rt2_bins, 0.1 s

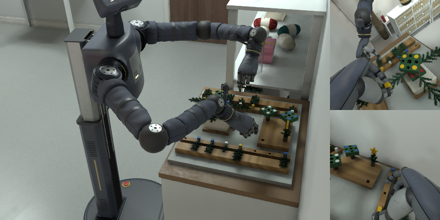R 586 -122 133, 6 42 -91, 99 -15 0, 50, tips 15 2 125, 15 91 126, 7 43 74, -10 40 66, -21 39 59. L 560 73 227, -10 2 -99, 23 97 0, 1, tips 15 -35 124, 16 -58 125, 7 -45 62, -10 -43 56, -22 -42 51. Base. Camera 559 -1404 1100, -19 81 -56, 98 19 -5

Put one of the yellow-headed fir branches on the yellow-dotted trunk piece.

0 128 128 128 128 128 128 121 128 128 128 128 128 128 128 128 128 128 128 128 128 128 128 117 122 131 128 128 105 254 128 128 128 128 128 128 128 128 128 128 128 128 128 128 128 128 128 128
